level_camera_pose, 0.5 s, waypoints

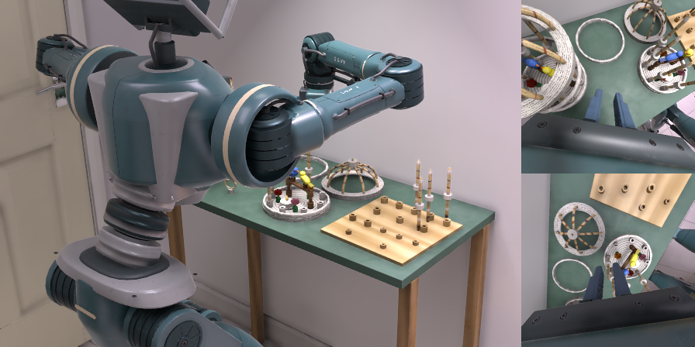R 112 702 1751, 0 100 0, -22 0 -98, 18. L -103 754 1849, 54 84 9, 16 0 -99, 21. Base. Camera 864, -2 41 91, 100 4 0
R528675688500600500478500402018 L474689712554584509516500401021 B500500500

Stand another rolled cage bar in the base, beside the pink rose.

R572675667500600500478500402018
